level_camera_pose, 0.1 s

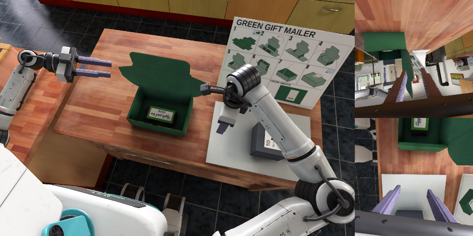R 133 643 254, -1 100 1, 34 0 94, 75. L -304 593 460, 95 31 4, -4 0 100, 40. Base. Camera 1614, -5 92 38, 100 5 0
R533661314499600501534500594075 L424648365595531504496500600040 B500500500

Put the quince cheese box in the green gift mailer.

R546661309500600500536499593079
